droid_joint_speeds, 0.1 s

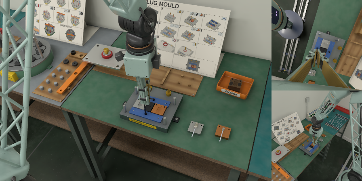R joints 13 22 131 0 28 66, 554 -123 913, 0 0 -100, 98 18 0, 3. Torso joints 34. Base. Camera -55 -458 1672, 60 36 -72, 44 -90 -9

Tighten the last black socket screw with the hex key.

[-0.01, 0.01, -0.01, 0.00, 0.00, -1.53, 1.00, 0.000, 0.000, 0.000, 0.00]
